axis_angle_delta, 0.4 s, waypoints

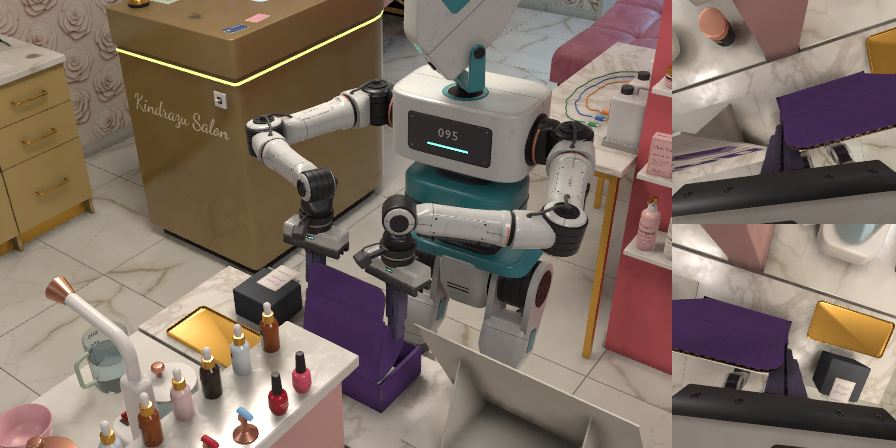R 516 -112 173, 7 -2 -100, 6 -100 3, 2. L 532 92 173, 7 2 -100, -22 -98 -3, 2. Base. Camera 1632 739 1233, -69 -49 -53, -56 83 -4

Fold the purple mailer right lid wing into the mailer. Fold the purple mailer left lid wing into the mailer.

right position: -2.2 0.9 -1.8; rotation: 0.13 -0.80 -0.59 16.8; gripper: 0.0
left position: -2.3 -0.6 -1.8; rotation: -0.26 -0.77 0.59 16.8; gripper: 0.0
base: 0.0 0.0 0.0
